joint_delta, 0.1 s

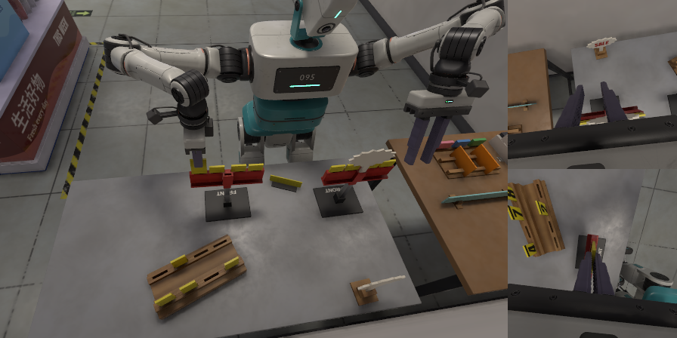R joints 144 69 -121 114 -68 103 132, 362 -355 1060, 0 -5 -100, -100 0 0, 5. L joints 148 40 -117 101 -66 82 -127, 489 199 1175, 42 0 -91, 0 -100 0, 35. Torso joints 330. Base. Camera 807 -293 1676, -54 13 -83, 14 99 6

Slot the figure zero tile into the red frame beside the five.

R491508496509489491500495 B500500500
